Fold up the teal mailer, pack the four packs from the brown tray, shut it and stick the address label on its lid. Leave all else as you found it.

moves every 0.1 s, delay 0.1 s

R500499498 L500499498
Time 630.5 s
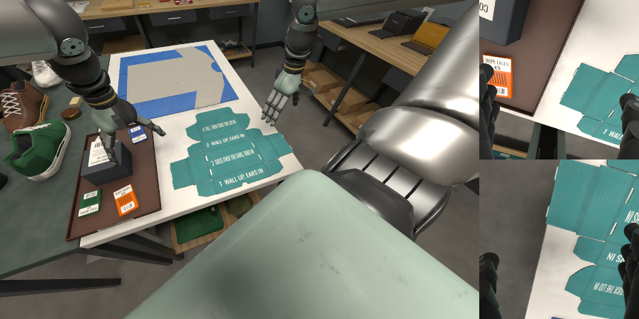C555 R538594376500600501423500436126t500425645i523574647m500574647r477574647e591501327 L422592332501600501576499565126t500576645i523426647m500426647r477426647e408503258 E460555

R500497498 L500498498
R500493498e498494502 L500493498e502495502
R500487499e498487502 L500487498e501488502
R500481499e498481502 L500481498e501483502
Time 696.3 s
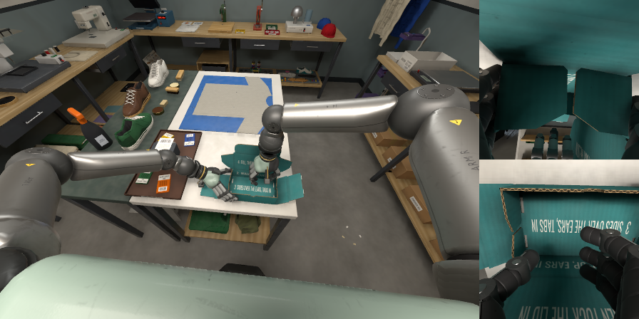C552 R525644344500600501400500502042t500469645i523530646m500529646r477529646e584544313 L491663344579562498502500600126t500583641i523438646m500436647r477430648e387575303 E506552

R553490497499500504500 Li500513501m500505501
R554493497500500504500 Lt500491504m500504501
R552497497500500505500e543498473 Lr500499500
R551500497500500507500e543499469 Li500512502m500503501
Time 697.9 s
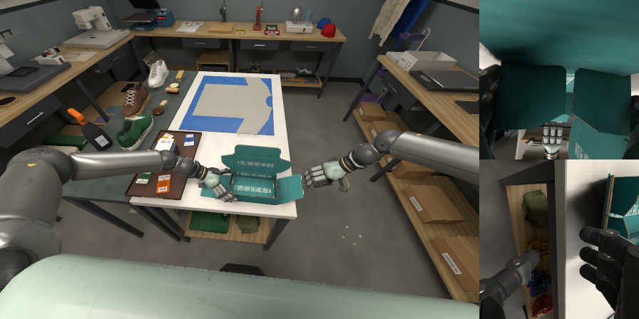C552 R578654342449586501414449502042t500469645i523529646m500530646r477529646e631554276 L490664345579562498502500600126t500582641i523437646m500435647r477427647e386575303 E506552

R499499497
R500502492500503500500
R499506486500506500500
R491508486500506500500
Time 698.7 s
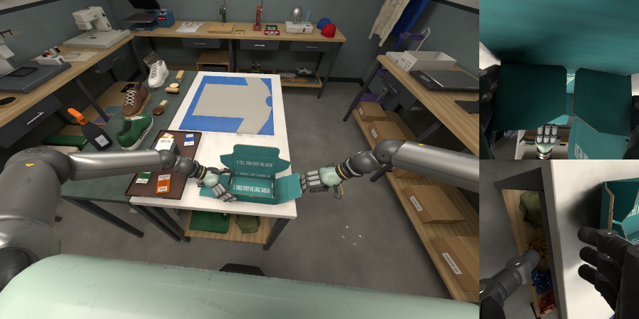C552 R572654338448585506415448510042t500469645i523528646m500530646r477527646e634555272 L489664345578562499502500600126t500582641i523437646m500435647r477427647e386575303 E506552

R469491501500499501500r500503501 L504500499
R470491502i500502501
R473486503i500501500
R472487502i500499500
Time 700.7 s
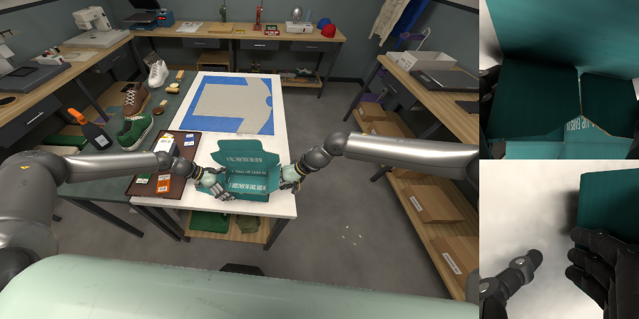C552 R540656341461592505409460511023t500474645i523519646m500515645r477511645e619557291 L486665346578562502496502600126t500590637i523439645m500435646r477428647e384575301 E506552

R489510501498499488500t500506500i500498501m500499502r500500502
R490511501499499489500t500506500i500499502m500499502r500500502
R490509500499498490500t500506500i500499502m500499502r500500502
R491509499498498490500t500506500i500499502m500498502r500499502 Lt500479511r500501501
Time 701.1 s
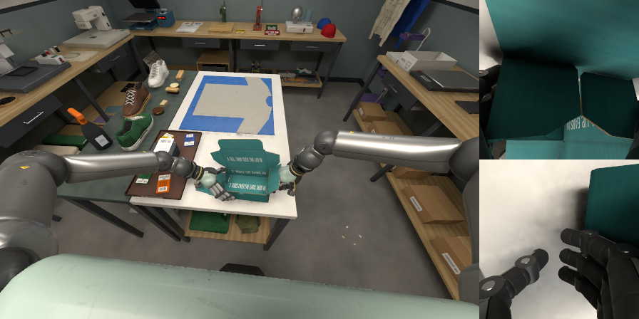C552 R541660341470595505405469511009t500480645i523510645m500507645r477504645e614557296 L487665346578562502496501600126t500590637i523439645m500435646r477429647e384575301 E506552

R491507501t500506499i500498501m500498501 Lm500505501
R491504501t500506500i500497501m500500501
Rt500505500i500497501 Li500510502r500501500
R492501501499499496500t500505500
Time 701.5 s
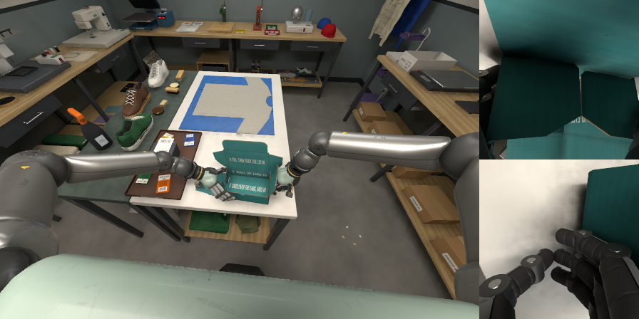C552 R541662340475597504404474511000t500486645i523506646m500502646r477496644e612558298 L487665346578562502496501600126t500590637i523439645m500435646r477428648e384575301 E506552

Rt500506500
R491500501t500507499
R491499501t500503499i500499499m500502500
Rt500505498i500498499m500500499r500507502
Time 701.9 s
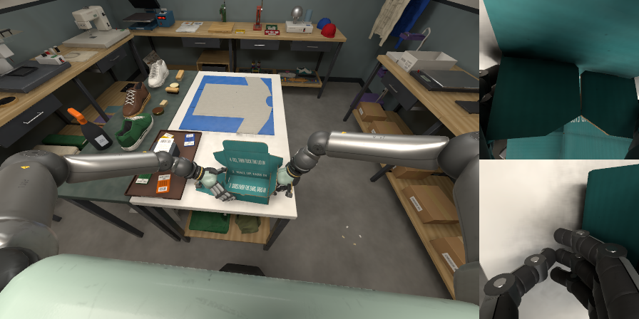C552 R541662340475597504404475512000t500489646i523504647m500502647r477496644e611558298 L487665346578562502496501600126t500590637i523439645m500434646r477429647e384575301 E506552

Ri500499499m500500499
hold
hold
Rt500504498m500501500
Rm500501499
Ri500499500
Rt500504498
Rm500502500
hold
Rt500504498
hold
Rt500503498m500503500
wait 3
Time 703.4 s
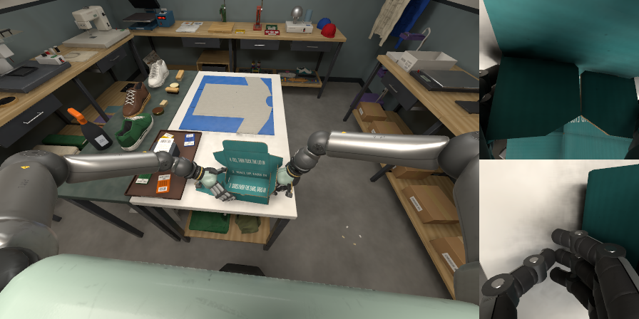C552 R541662340476597504404475511000t500488645i523502646m500502646r477495644e611558298 L487665346578562502496501600126t500590637i523439645m500434646r477429647e384575301 E506552

Rt500503498
hold
Rm500504500
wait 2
R491500501499499501500r500507502
R492500501500499505500
R494500501500499506500t500503499
R495499501500499507500
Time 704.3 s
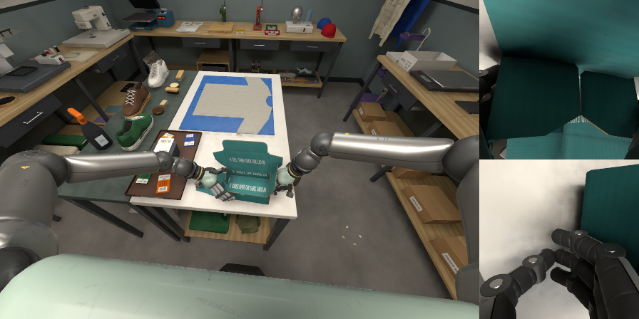C552 R541662340470595505405470511000t500487645i523502646m500502646r477496644e614559296 L487665346578562502496501600126t500589637i523439645m500434646r477429647e385575301 E506552

R494499501500499507500
R495499501500499507500m500505501
R495498502500499506500t500503498e500501500
R495498502501499504500
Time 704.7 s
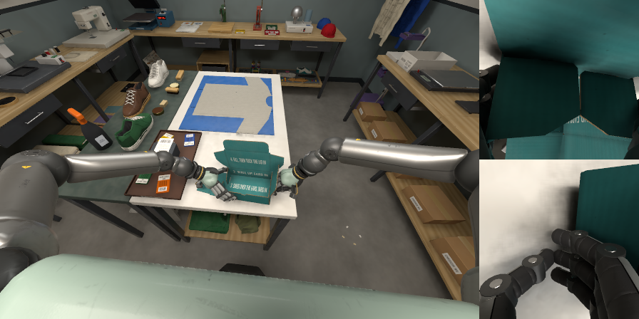C552 R541662340459591505410459511000t500487645i523502646m500500645r477496643e619561291 L488664346579562502497501600126t500589638i523438646m500434646r477428647e385575302 E506552

R495498502501499502500t500503498m500507502
Rt500502499
R494498502
hold
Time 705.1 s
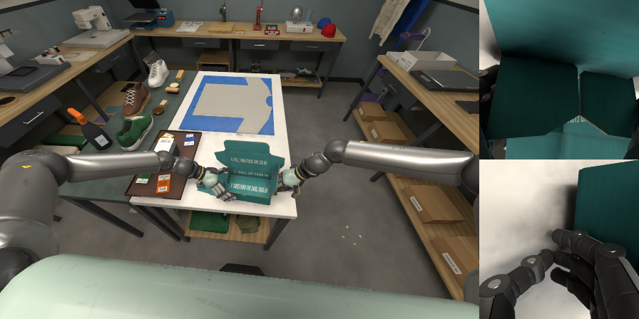C552 R541662340455589506411455510000t500486644i523502646m500500644r477496643e620561290 L489664346578562502498500600126t500588638i523438646m500434646r477428647e385575302 E506552

hold
Rm500508502
R495498501500499501500
R495498501500499504500t500502499
R495498501501499507500
R496498501502499509500m500508503
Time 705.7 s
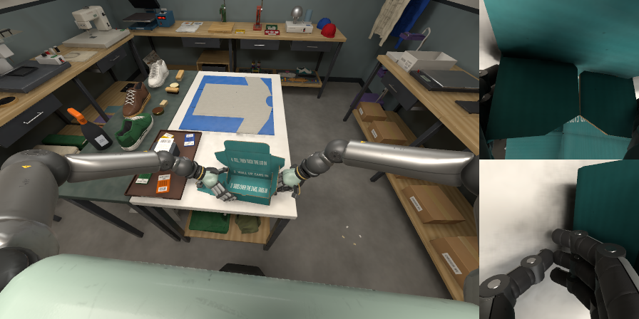C552 R541662340453588505412453510000t500486644i523502646m500500644r477496643e620561289 L489664346578562502498500600126t500588638i523438646m500434646r477428647e385575302 E506552

R497498501502499510500
R497498501501500508500
R497499501501500505500 Lt500481509i500513502m500507502r500502501
R496498502501499503500
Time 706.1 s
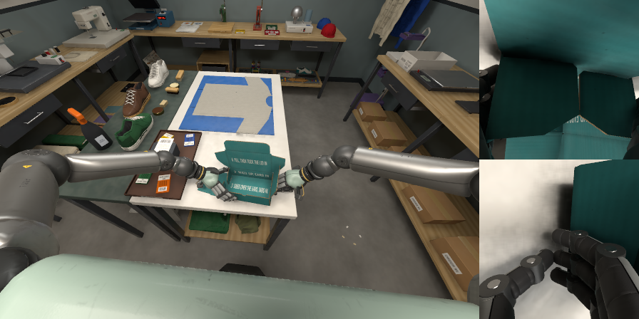C552 R541662340443582507419442509000t500486644i523502646m500501644r477496643e624564285 L489664346579562501498500600126t500588638i523438646m500433646r477428647e385575302 E506552

hold
Li500514502m500509502r500503501
Lt500481509r500504501
hold
Lm500509502
hold
R495499500500500499500
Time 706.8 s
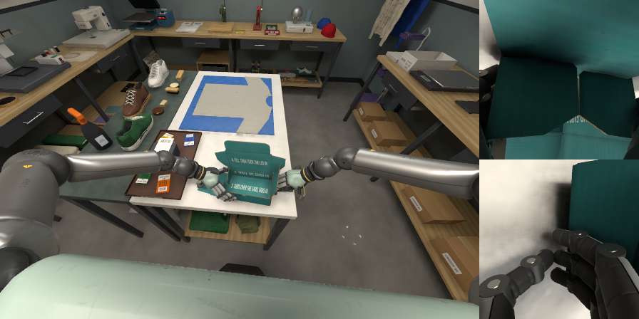C552 R541662341441580507420440509000t500486644i523502646m500501644r477496643e624564284 L489664346579562501498500600126t500587638i523438646m500434646r477429647e385575302 E506552

R495499500499500493500
R495498500499499488500
R495498501499499486500
R495499501498499485500
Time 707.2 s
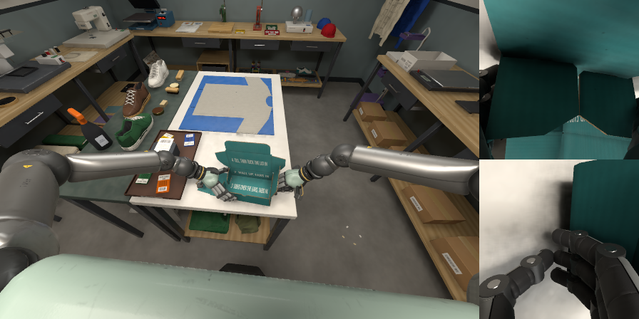C552 R541662340448585506415448510000t500486644i523502646m500501644r477496643e622563287 L489664346578562501499500600126t500587638i523438646m500434646r477429647e385575302 E506552

R495499501498499485500
R494498501499499485500m500507502e474488526 Lt500482509r500502501
R494499500499499485500t500508497i500498499m500502501r500502501
R494500500498499485500t500518491i500492496m500496497r500497498 Lt500480510i500513502m500507502r500501501
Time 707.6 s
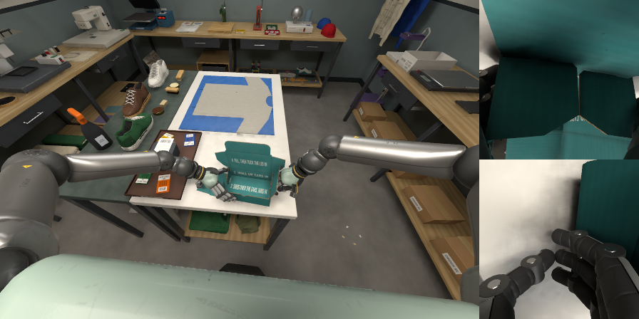C552 R542662340464593504407464511000t500486644i523502646m500503645r477497644e616558294 L488664345578562501498500600126t500587638i523438646m500434646r477429647e385575302 E506552

Rt500526484i500487493m500491494r500492495
R492500501499499495500t500518489i500492496m500495496r500497498
R493500500t500510494i500500501m500498498r500502501
R493500501500499497500t500502499i500507504m500501500r500507504
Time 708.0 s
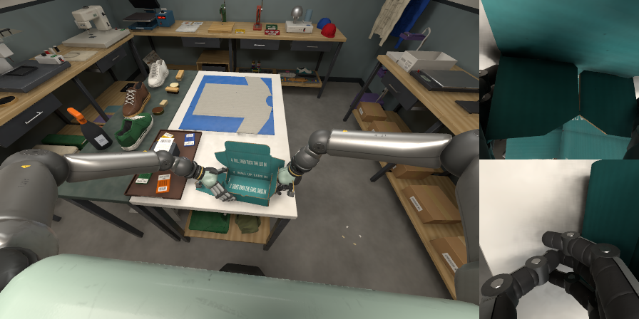C552 R543662340477597503403477512000t500492642i523493641m500503645r477492641e611556298 L488664346578562501498500600126t500588638i523438646m500433646r477428647e385575302 E506552

Rt500496501i500510504m500505501r500509504
Rt500496501i500508503m500506501r500507503 Lt500485507i500509501m500506501
R492500500 Lt500496502i500503500m500502500r500501500
Ri500502501 Lt500501500i500499500m500499500r500499500
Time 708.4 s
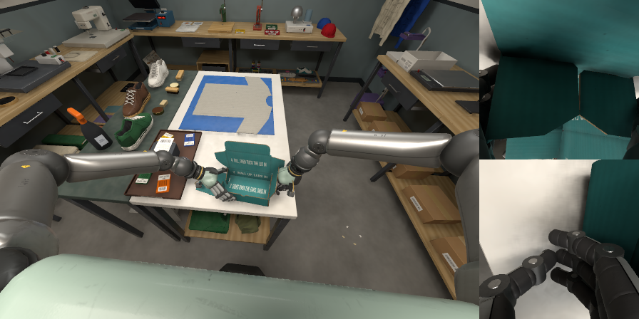C552 R543661340477597503403477511000t500488643i523500645m500503645r477496643e611556298 L488664346578562501498500600126t500588638i523438646m500433646r477428647e385575302 E506552

Lr500499499
Rt500504498i500498499m500504501r500503501 Lt500497502i500498500m500498500r500498499
Rt500508497i500496499m500501500r500502501 Lt500494504i500498500m500498500r500498499
Rt500507498i500497499r500503501 Lt500495503i500496500m500496500r500496498
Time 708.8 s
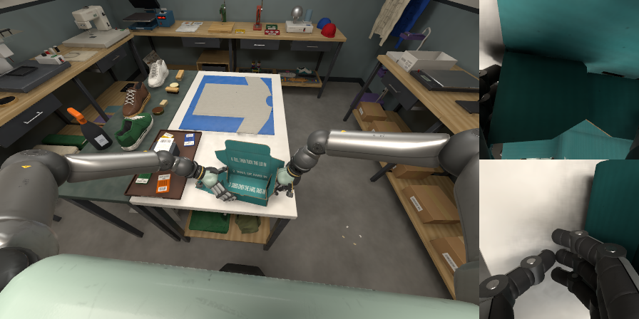C552 R542662340478597504403478511000t500487643i523502646m500504645r477497644e611556299 L488664346579562502497501600126t500597632i523437645m500432646r477427647e385575302 E506552

Lt500493504i500492500m500491499r500492496
Rt500498501i500503501m500504501r500506502 Lt500490506i500491500m500489496r500491495
Lt500486509i500489498m500492497r500494496
Lt500484510i500490497r500498498
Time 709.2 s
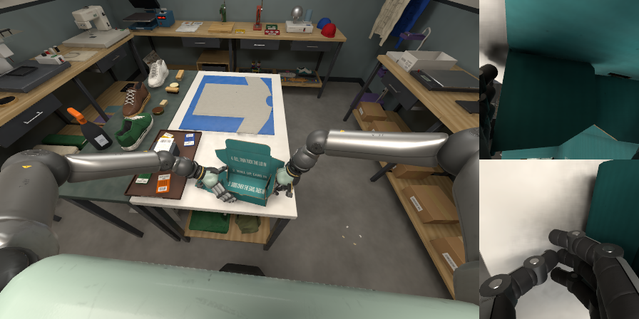C552 R542662340478598504403478511000t500490642i523499645m500504646r477496644e610556299 L489664346579562502497501600126t500598630i523430645m500425645r477422644e385575302 E506552

Rt500501500i500501500m500502501r500505502 Lt500482511r500501500
Rt500504499i500499499m500501500r500504501 Lt500482511r500501501
Lt500482511
Ri500499500m500501500 Lt500483510
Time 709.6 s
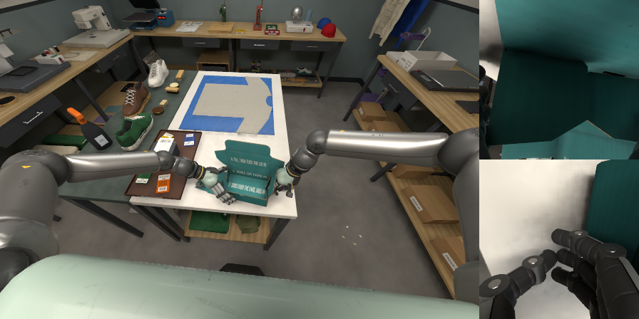C552 R542662340478598503403478511000t500489643i523502645m500504646r477497644e610556299 L489664346579562502497501600126t500590635i523419643m500419643r477419642e385575302 E506552

Rt500499501i500501501m500503501r500506503 Lt500484509
Rr500506503 Lt500497502i500501501m500502501r500501501
Li500503501m500503501r500502501
R495500502m500502500 Lt500498501
